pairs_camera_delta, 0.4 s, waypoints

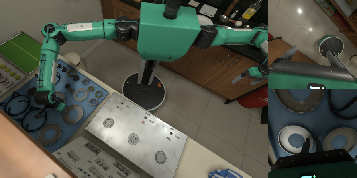R -465 139 798, -7 45 89, -93 -36 10, 20. L 670 -41 737, -7 46 89, -100 -8 -3, 110. Base. Camera 833, 7 -46 -89

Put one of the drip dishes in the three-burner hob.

R: position x=-1 y=+4 z=+9 rotation rx=-0.3 ry=+0.4 rz=-0.2 | L: position x=+0 y=+1 z=+0 rotation rx=+0.0 ry=+0.0 rz=+0.0 | base forward=+0 left=+0 turn_left=+0.0
